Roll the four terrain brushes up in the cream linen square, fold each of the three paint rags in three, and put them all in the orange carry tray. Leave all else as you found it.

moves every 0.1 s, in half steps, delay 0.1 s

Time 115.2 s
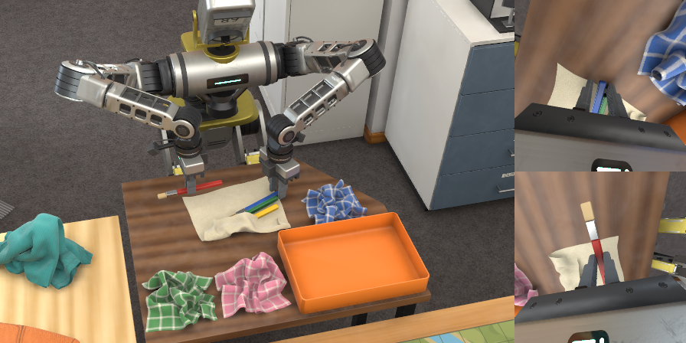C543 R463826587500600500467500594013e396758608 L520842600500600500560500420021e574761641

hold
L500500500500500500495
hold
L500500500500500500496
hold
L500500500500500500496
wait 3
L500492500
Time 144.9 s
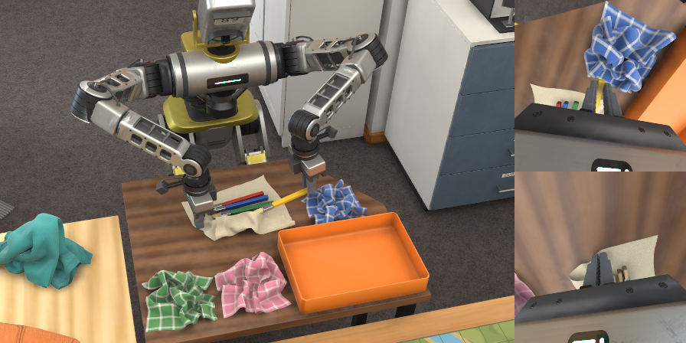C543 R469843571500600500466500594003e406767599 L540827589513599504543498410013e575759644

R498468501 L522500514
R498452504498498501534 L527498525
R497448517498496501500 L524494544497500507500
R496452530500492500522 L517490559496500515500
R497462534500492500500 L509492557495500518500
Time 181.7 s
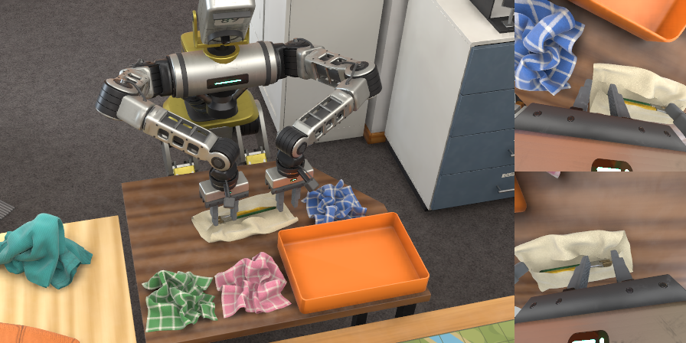C543 R485834567500600500408500461038e422763597 L525835581500600501408500462031e573773634

R481522494 L494528492
R484526494 L494530495
R493524497 L498522497
R500522500 L500516500
R500520500500500500492 L500512500500500500494
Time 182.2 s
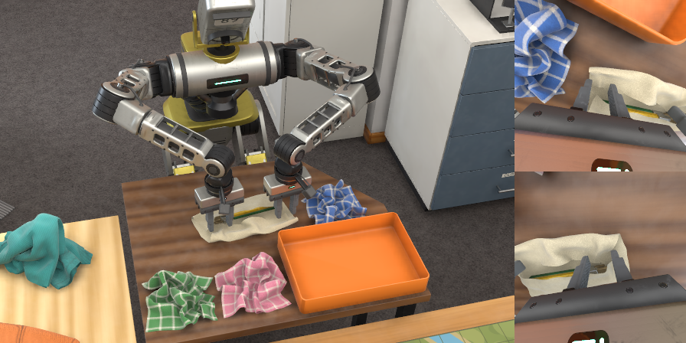C543 R482839566500600500408500461038e420766596 L524840579500600501408500461031e572776633

R501512502 L500506500
R503504500500500500492 L500502500500500500494
R504500502
R504500502500500500492 L500500500500500500494
R504500502
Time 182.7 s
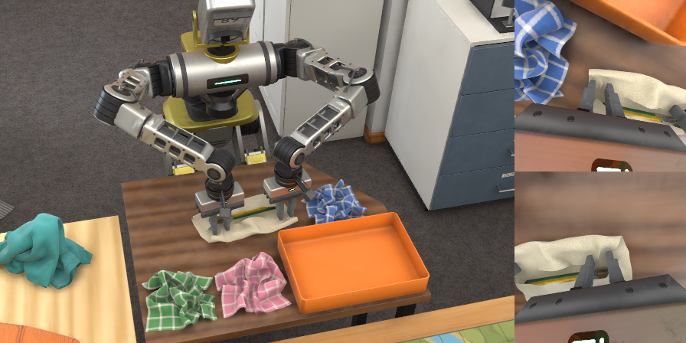C543 R483842566500600500408500461023e420767596 L524842579500600501408500462019e572777632

R503500500500500500494 L499500498500500500496
R504500502
R504500502500500500495 L498500501500500500495
R504500502
R503502500
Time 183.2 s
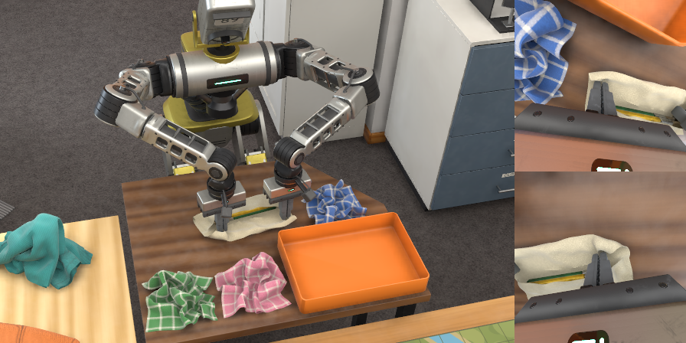C543 R484841567500600500408500461002e421767596 L524842579500600501408500461002e572777632

hold
hold
hold
R502496496 L500494497
R503486490 L501486494e494484502
R505470489 L501472494e495480503
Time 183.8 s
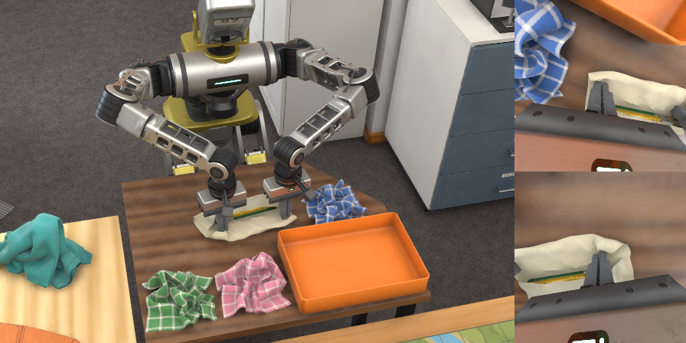C543 R484841567500600500408500461002e422767596 L524842579500600501408500461002e572776632

R504454492 L500458497
R502444496 L501452504
R500438503 L497450510
R495436513e491468519 L493452517
R490440524 L488456525
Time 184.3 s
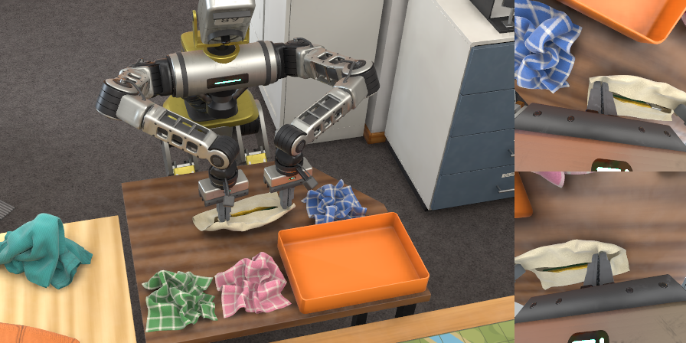C543 R485829565500600500408500461002e422763597 L524831580500600500408500461002e571771634

R485454535 L487466534
R481468545 L486476539
R479484554 L483490546
R477496561 L481498550
R477508558e467486519 L483506546
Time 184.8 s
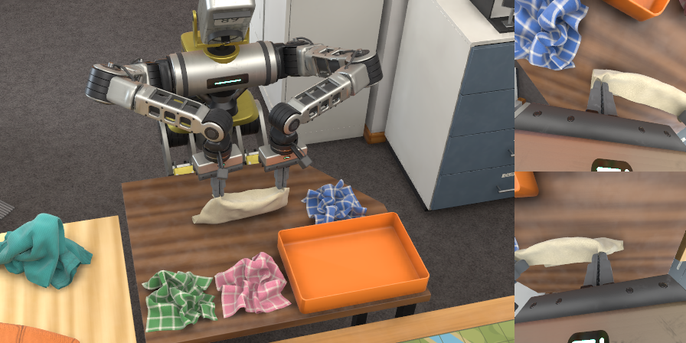C543 R481818576500600500408500461002e415756603 L520823589500600500408500461002e573766638

R480516551 L484512540
R484530543 L485524535e505496507
R485542538 L487532531
R487546531 L491534526
R491546526 L494534519
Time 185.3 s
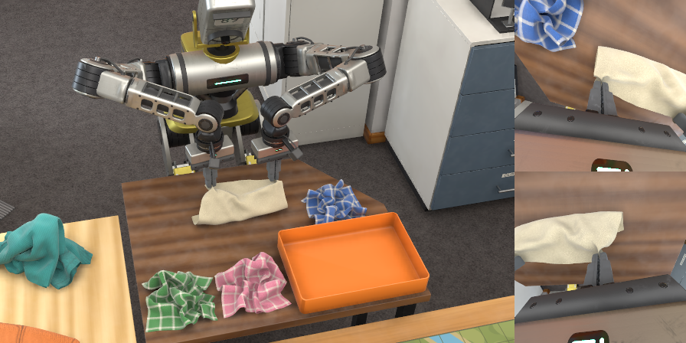C543 R476824589500600500408500461002e407755606 L516828600500600500408500461002e575765640

R493544517 L495536513
R495542511e503506493 L496534508
R497542507 L498532504
R500538503 L500530500
R500530500 L502524499
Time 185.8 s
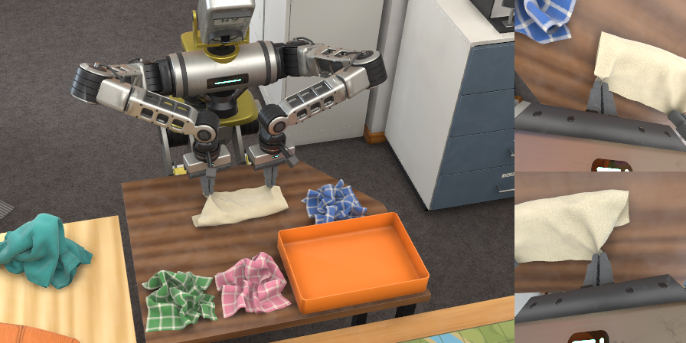C543 R474836593500600500408500461002e407757604 L515837603500600501408500461002e576768638

R500518500 L500514500
R500508500 L500506500
hold
hold
hold
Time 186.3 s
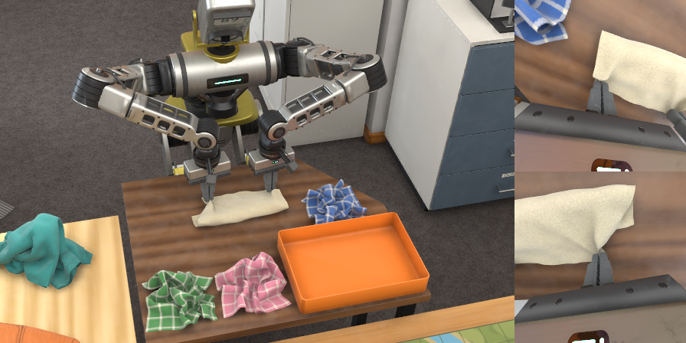C543 R474841593500600500408500461002e408759602 L515840603500600501408500461002e576770638

R497502507 L495502511
R496502512 L494504519
R495502511 L494502516
R498502504500500500510 L497500507500500500510
R497502500500500500508 L500500503500500500508
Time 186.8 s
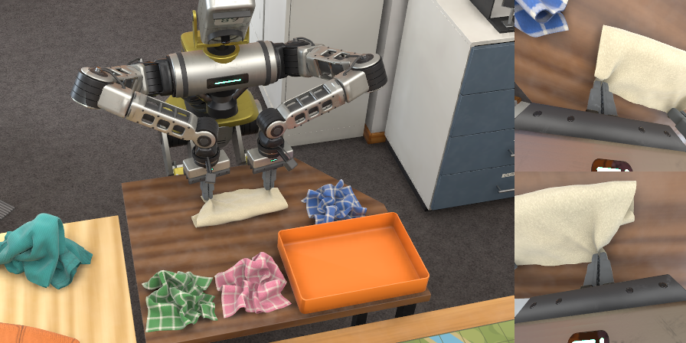C543 R473841595500600500408500461002e407759602 L514841606500600500408500461002e576770638

R497500500500500500512 L501500502500500500512
R496500501 L503500500
R497500500 L503500500
L503500500
R499498498
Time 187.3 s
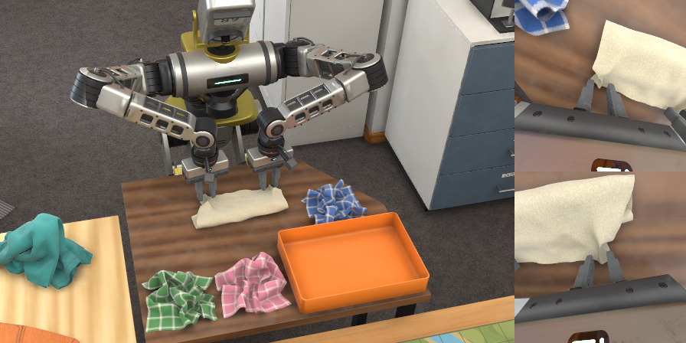C543 R473841595500600500408500461024e406759603 L514841606500600500408500461024e577770638

hold
R500500500
hold
hold
R498496501 L501496502
R498492501500500500503 L500492503500500500503
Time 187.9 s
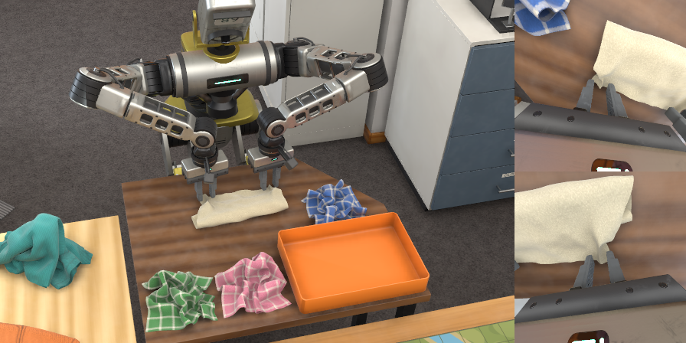C543 R472841595500600500408500461024e406759603 L515841606500600500408500461024e577770638

R498484504 L501484504
R496480505 L501480504
R495478506 L502478506
R494478502500500500504 L502478506500500500505
R493478500e492488513 L503478505
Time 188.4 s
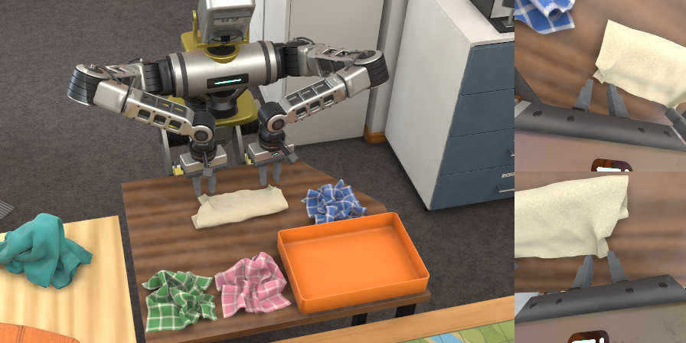C543 R471837596500600500408500461027e404758604 L515837607500600500408500461027e578768640

R492478499 L505478507e501484512
R490478497 L505478507500496500500
R488478496 L506478505500494500504
R484478494500502500500 L509478506500492500500
R481478494500504500503 L510478508500488500500
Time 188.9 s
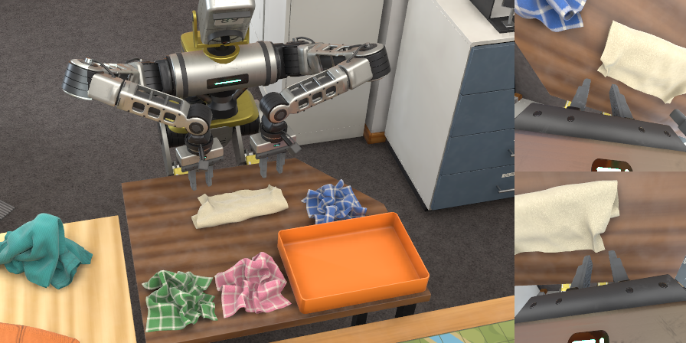C543 R469831596500600500408500461031e401756607 L516831609500600500409500459036e579764643

R478478493 L510478508500486500500
R475478493501502502500 L512478506500484500504
R473478492 L513478508500480500500
R471478491500504500500 L514480510500478500500
R469478490 L516478508500478500500
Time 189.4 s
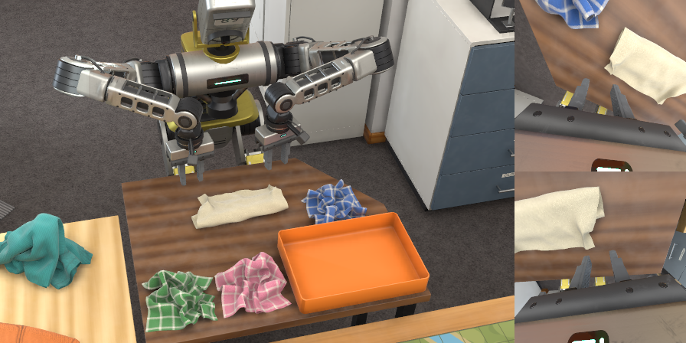C543 R463825594500600500407500463034e394757611 L519825611500600500415500447040e581762647

R465480488498504501503e472500520 L516478508502476499505
R462480488498506501500 L519480509502472499500
R459478487500506500500 L519480509500470500500
R458478486500504500500 L521478509500470500500
R457478484501504502500 L521478509500468500504e510484528
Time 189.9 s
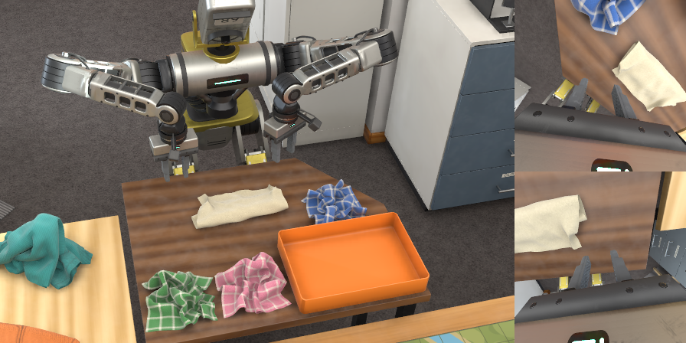C543 R453819591500600500405500468037e386758616 L524819613500600500431500428045e584759652

R454480483501506502500 L522480511500466500500
R455480485500506500500 L521480509500466500500
R464484486500504500500 L519484506502472499500
R474490491498504501500 L513490505502482499500
R487496495 L507496503500490500500
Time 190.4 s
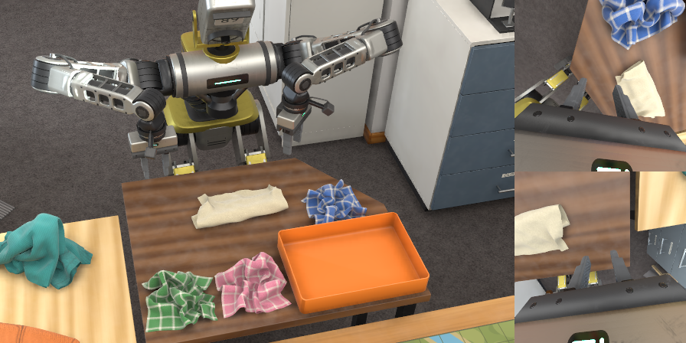C543 R442814586500600500404500472037e378762620 L529814616500600500455500411049e587756659

hold
hold
L500500500
B501500500
B510500500
B524500500
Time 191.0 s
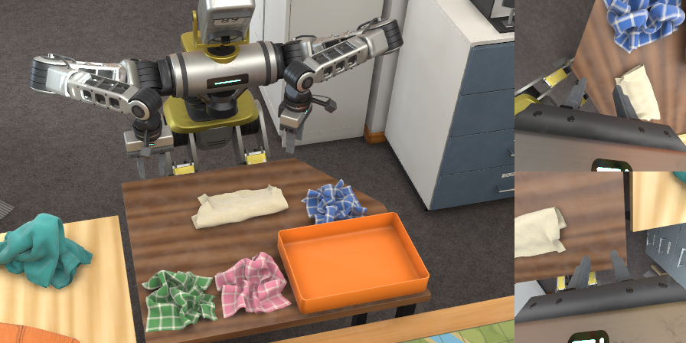C543 R440813586500600499404500473037e377763621 L530813616500600500459500409049e588756660

B539500500
B547500500
B545500500
B534500500
B517500500
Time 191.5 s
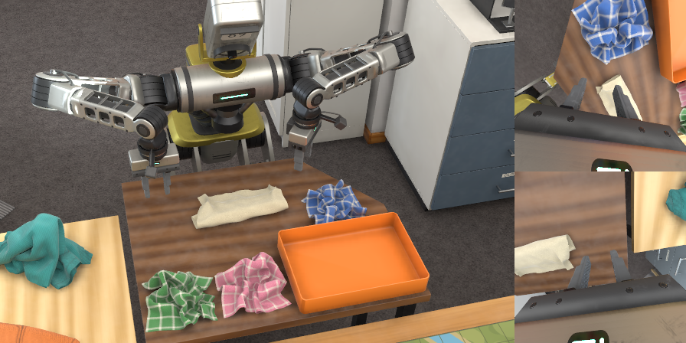C543 R445813567500600500404499473037e382763602 L536813597500600501459500409049e593756641

hold
R500498503500500500500
hold
hold
hold
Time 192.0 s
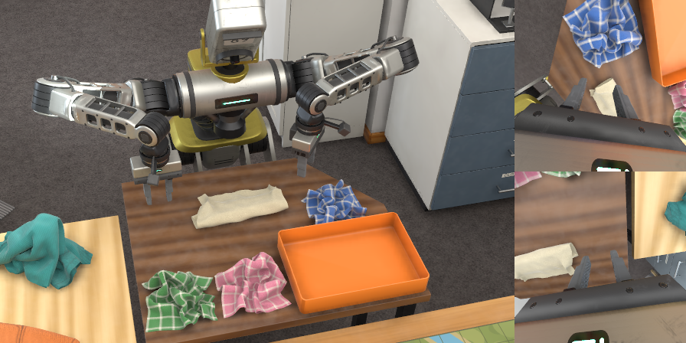C543 R446813563500600500404500473037e384763598 L537813593500600500459500409049e594756637

L489500498500492500504
L477502494500484500510
L459506490500474500500
L445508487500466500515
L442512487500464500500
